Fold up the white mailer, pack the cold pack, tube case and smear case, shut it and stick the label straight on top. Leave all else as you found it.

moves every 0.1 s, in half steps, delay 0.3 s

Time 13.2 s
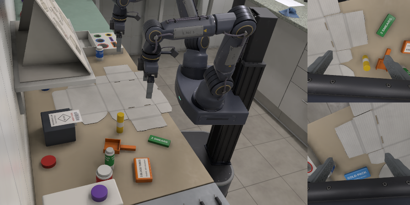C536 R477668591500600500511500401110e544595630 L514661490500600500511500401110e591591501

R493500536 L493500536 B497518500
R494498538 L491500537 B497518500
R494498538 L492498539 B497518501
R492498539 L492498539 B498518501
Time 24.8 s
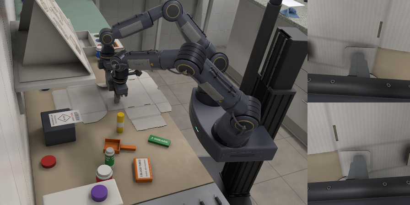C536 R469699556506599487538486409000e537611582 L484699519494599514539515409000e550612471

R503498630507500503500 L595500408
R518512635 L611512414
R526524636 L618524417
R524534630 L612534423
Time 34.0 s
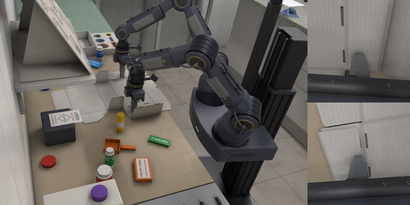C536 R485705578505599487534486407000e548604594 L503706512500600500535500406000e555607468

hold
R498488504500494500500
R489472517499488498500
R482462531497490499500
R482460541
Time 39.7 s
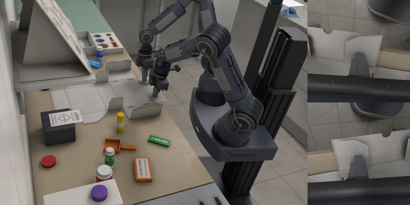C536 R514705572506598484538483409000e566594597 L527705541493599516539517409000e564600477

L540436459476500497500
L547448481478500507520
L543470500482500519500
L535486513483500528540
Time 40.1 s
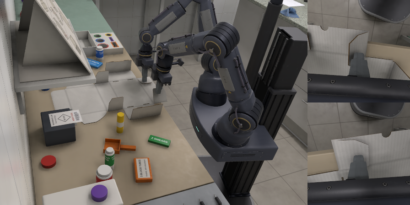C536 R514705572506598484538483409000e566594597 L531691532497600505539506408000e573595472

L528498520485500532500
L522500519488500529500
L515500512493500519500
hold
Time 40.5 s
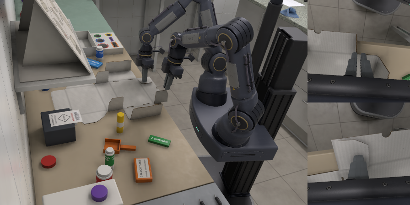C536 R514705572506598484538483409000e566594597 L539686533482598492539500408021e582591477

hold
hold
hold
hold
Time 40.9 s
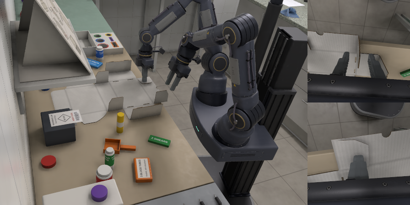C536 R514705572506598484538483409000e566594597 L541686535471595488539500408040e584590480

L502502499
hold
hold
hold
L489532498
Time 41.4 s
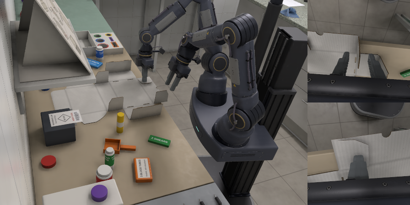C536 R514705572506598484538483409000e566594597 L542687535471595488539500408040e584590480

L478562496499498498495
L476574492
L483558492
L492534496
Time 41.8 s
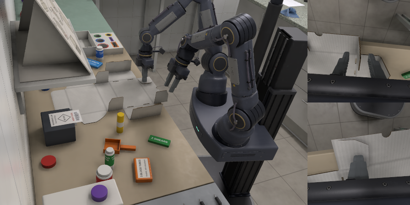C536 R514705572506598484538483409000e566594597 L539693535472595487540500408040e580591484

hold
L502500499501500502495
hold
L502498499500500500495
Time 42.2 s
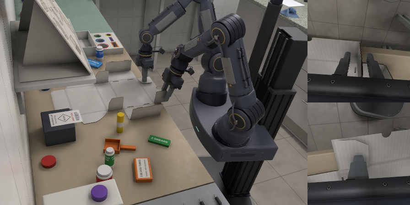C536 R514705572506598484538483409000e566594597 L537701534472595487540499408035e576594488

hold
L500500500500500500495
hold
L502500499500500500495
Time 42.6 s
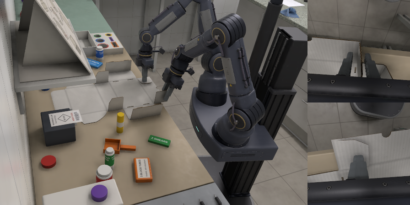C536 R514705572506598484538483409000e566594597 L537701534472595487540500408025e577593487

hold
L502498499500500500495
hold
L502498499500500500497
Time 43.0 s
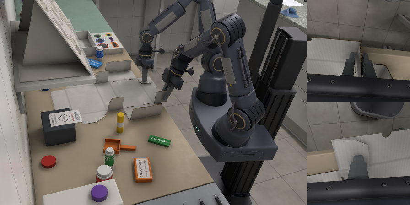C536 R514705572506598484538483409000e566594597 L537701534472595487540500408015e576594488

L502500499
L502500499500500500497
hold
hold
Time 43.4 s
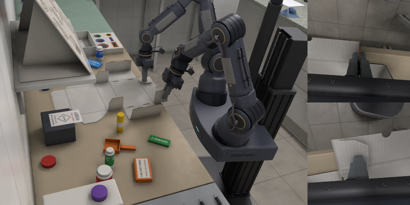C536 R514705572506598484538483409000e566594597 L537701534472595487540500408004e577593487

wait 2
R503506501 L502500499500500500504
R497484509502498499500
R488454525506496501500
R479430545514498507500
R475424553522496512500
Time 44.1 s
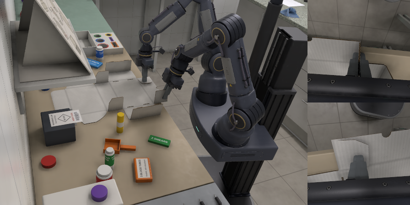C536 R514705572507598484538482409000e566594597 L537701534472595488540500408002e577594487

R476428536519480514500
R478438510513458516517
R474454493508440519500
R471472488509430521533
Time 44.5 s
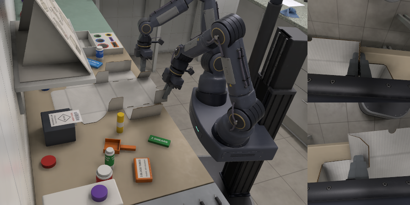C536 R509691581502600495542494409000e574592598 L537701534472595487540500408002e577593487

R471482488509426521500
R471486488509426521540
R471486488507426522532
R469486487508424523534
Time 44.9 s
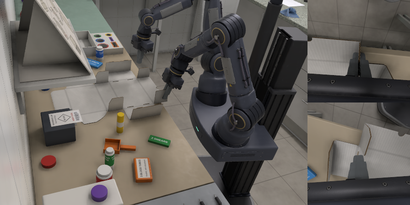C536 R503683581489599499577508436010e578591599 L537701534472595487540500408002e577593487

R471484486508426523500
R470484484510426522522
R471484486510426522500
R476486485508432519500
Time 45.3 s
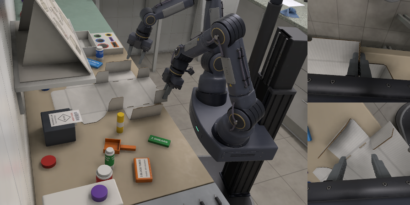C536 R496680578475597495596524485066e580591601 L537701534472595487540500408002e577593487

R484490491504454514500
R494496494
hold
hold
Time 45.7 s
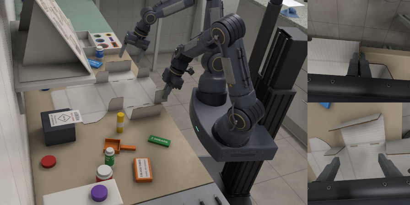C536 R490677575466593486587536534082e580591602 L537701534472595487540499408002e577593487

hold
hold
R504498499 L498494497506498487500
L494488494512498471500
R503498498 L487480492521498452500
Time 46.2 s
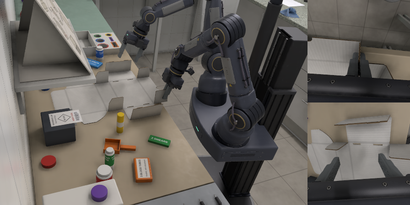C536 R490677575465593485585538537082e580591602 L537701534472595487540500408002e577593487

L484478491528500441500e430538424
L478476488533500430500e414556425
L475480488534498425500e405574441
L474484486533498423504e403590456
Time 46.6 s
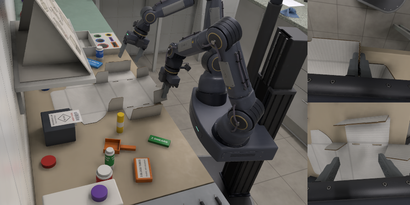C536 R490677575466593485585538537082e580591602 L535698533496600497540499408002e567597476

R502500499 L471488486534500422500
R502506499 L473494484532500428500
R502512499 L475498488527500436500
R501522494 L483502489519500453500
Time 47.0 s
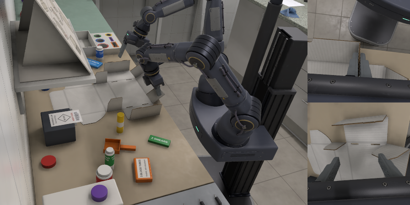C536 R490677575465593485585538537082e580591602 L529694531545587520540500408003e549614466

R499528488 L490504492512500468500
R501526490 L498506497506500484500
R499516496 L502504499501500494525
R499508498
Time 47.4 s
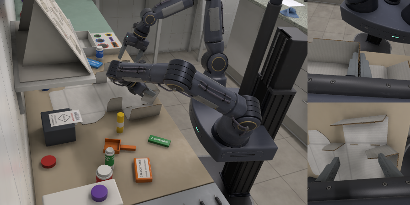C536 R490681574466593485585538537082e578592602 L524693528575557533540500408003e537632464

L504504499499500498500
hold
hold
hold
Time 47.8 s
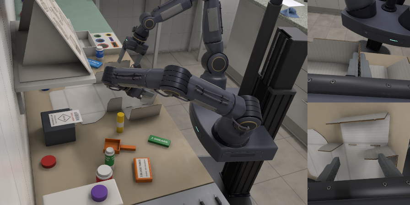C536 R490683573466593485585537537082e576592601 L523693528577553534540500408013e536633464

hold
hold
R495506496 L480498492492500520504
R488508493 L455498479482500541509
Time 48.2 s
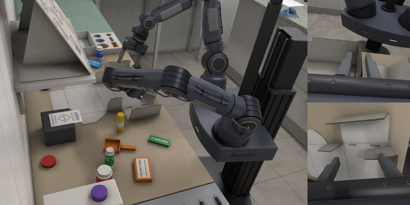C536 R490684573466593485585537537082e576592601 L523694528578553534540500408027e536634464

R486512493 L427498467476500554500
R484514491 L410504459475500555511
R486514493 L400510454478500550500
R489514495 L397514453484500537497
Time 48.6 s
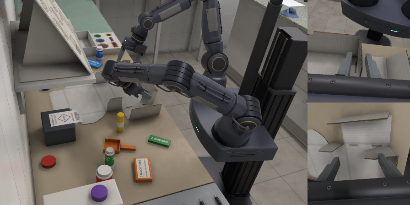C536 R488684573466593485585537537082e575592601 L517693525567569529540500408027e538629465

R495512496 L406520457491500523500
L415522463496500512495
L421526464
L429524466498500501495
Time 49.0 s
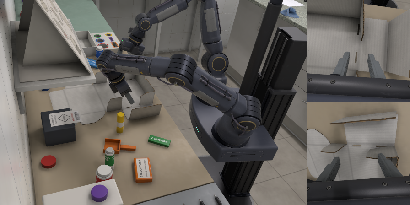C536 R485685571466593485585537537081e571593600 L494696515541590518540500409038e539627470

L457516478498500501495
L488504493498500501495
L502498499500500500495
L502500499500500500495
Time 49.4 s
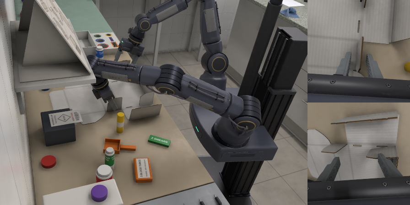C536 R485685571466593485585537537081e571593600 L480701508539591517541500409028e532641476

L502500499500500500495
L503500501500500500495
L503498501500500500495
L503498501500500500495
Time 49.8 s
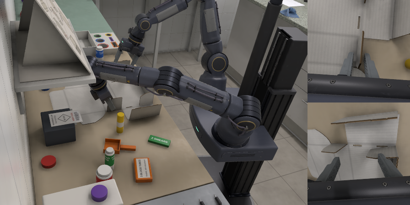C536 R485685571466593485585537537081e571593600 L480701508539591517541499409018e532642476

L503498501500500500496
L502500499500500500497
L502500499500500500497
hold
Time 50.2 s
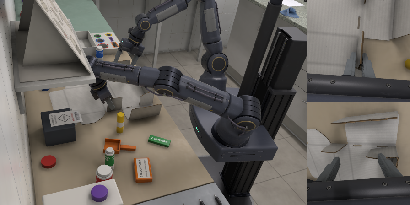C536 R485685571466593485585537537081e571593600 L480701508539591517541499409009e532642476

L502498496500500500497
hold
hold
L502498496498500504504
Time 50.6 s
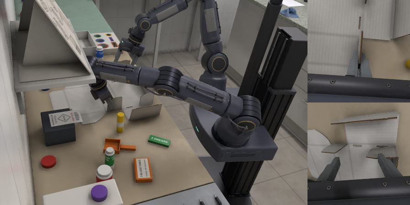C536 R485685571466593485585537537081e571593600 L480701509539590517540500409003e532642476

L503492498493500514500
L507486500486500529500e533422473
L513480501478500543500
L517476503476500554500
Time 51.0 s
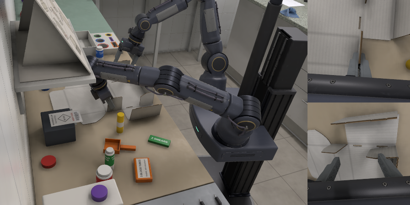C536 R485685571466593485585537537081e571593600 L480701509536592516540500409002e533638475

L522476507473500564500
L527476511468500572504
L531480513466502575500
L534482516466502575500e593426568
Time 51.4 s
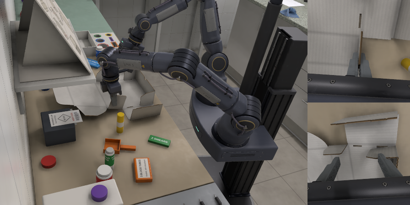C536 R485685571466593485585537537081e571593600 L483697510500600499542499409003e547615472

L534488516469502569500e580452584
R503510501500500500506 L530494516472502562500e564474596
R500516500506500484500 L524498515477502552500
R496524498514500464500 L519500511483502536500
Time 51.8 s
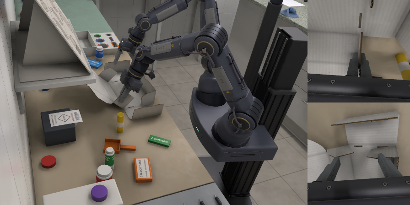C536 R485685571466593485585537537081e571593600 L489694512451584477542500409003e566599484

R495526496518500459500 L511502505490502521500
R499524498515500468500 L504502502496502508525
R503514498508500483500
hold
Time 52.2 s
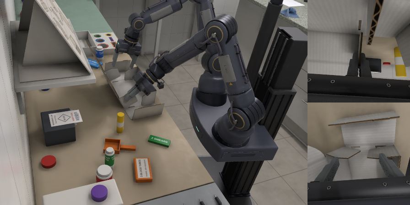C536 R484687571481598491590520539086e565595598 L493693514430564469541500409003e573597497

R503510501
R503510501
hold
hold
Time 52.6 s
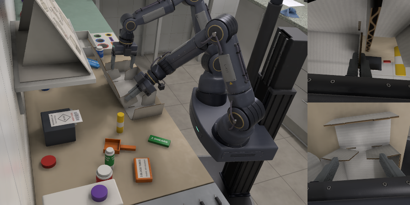C536 R484688571491600496591509540087e557598594 L493694514429563469540500408017e574598499

hold
R508512504502500496487 L522482507
R512514507503500493476 L543462517
R516518509503500491500 L563446523502500496500
R516520509505500489468 L568446515506498487509
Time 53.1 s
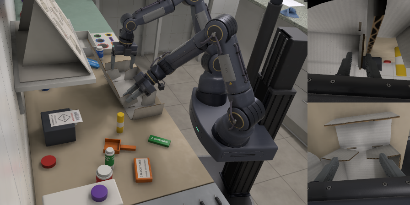C536 R484688571491600496591510540088e558598595 L493693514429563468540500409028e575597499

R514524507507500488500 L559462487514498464500
R509522506505500489477 L543482459524498443517
R507518503503500491500 L535494445531498431500
R504516502503500493500 L537500444533500427511
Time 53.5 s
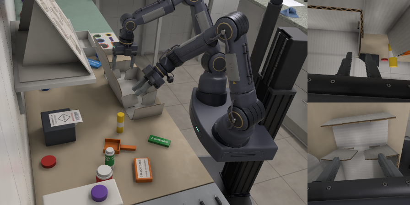C536 R486689572496600498591505540067e556598594 L506683518434569470541500409028e583591488

L538504446533502427500
L536504450531500431500
L524502467521500455500
L509502489508500483500
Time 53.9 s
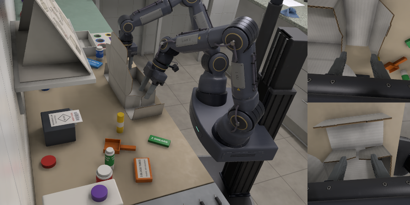C536 R487690572501600500592499540051e554599593 L514682507474596488541499409052e581591467

hold
hold
L509524503501498502495
L516548509503496501500
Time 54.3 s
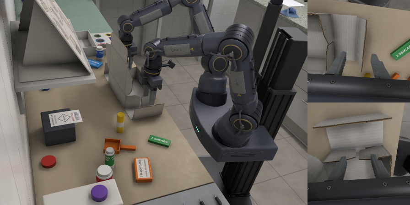C536 R487690572501600500592499540051e554599593 L518683502500600500540500409052e578593463

L513558508
L505550504501498502495
L503534501
L501518502500500500495
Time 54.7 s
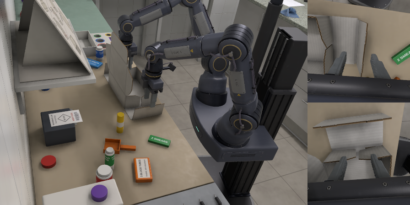C536 R487690572501600500592499540051e554599593 L520689503500600501542501409047e576594464

hold
L500502500500500500495
hold
L502498499500500500495
